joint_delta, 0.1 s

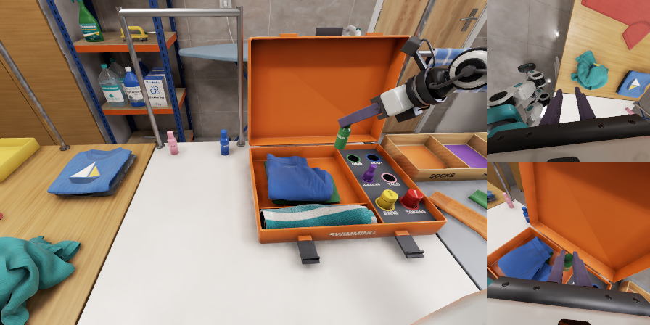R joints 40 101 -40 105 -81 44 -1, 513 -499 976, 70 11 -71, 15 -99 0, 19. L joints 81 86 -50 116 113 -103 -54, 353 355 1021, 14 -26 -96, 99 2 14, 31. Torso joints 292. Base. Head -24 40. Camera 148 -35 1270, 70 -31 -64, -41 -91 0

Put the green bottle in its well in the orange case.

R503516476471539486451496 B500500500
